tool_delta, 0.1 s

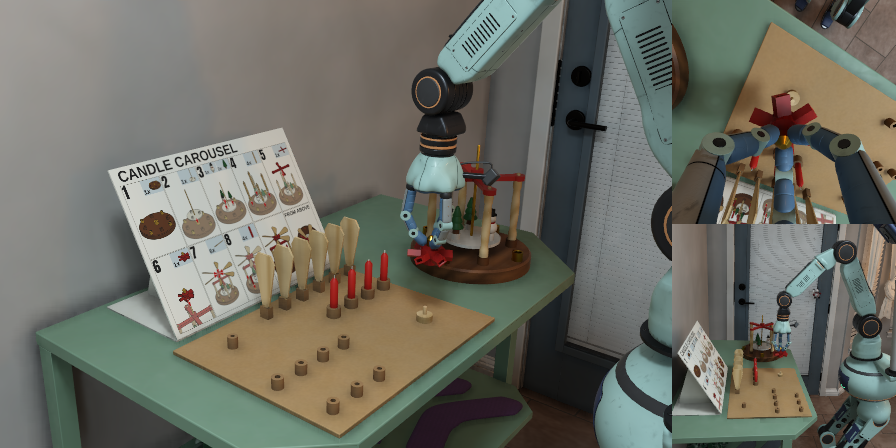R 169 461 1182, -1 100 0, -64 -1 -77, 10, tips 0 -14 146, 11 6 146, -11 6 146. Base. Camera 1436, 1 35 94, 100 -2 0

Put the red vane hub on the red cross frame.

R482443468501500497490t500511494i485492491m515491491
